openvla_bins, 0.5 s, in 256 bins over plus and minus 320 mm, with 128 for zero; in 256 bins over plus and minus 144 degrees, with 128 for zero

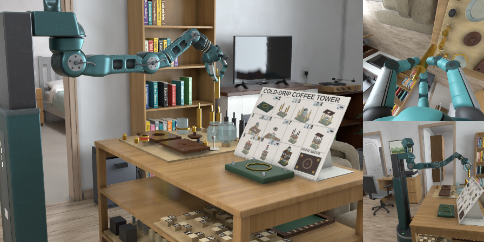R 166 -206 2105, 25 82 51, -94 32 -6, 19, tips 0 -18 151, 15 8 152, -16 9 152. Base. Camera 1273, -1 -98 -18

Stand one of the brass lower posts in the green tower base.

157 116 77 128 138 130 7 128 128 128 128 128 128 128 128 128 128 128 128
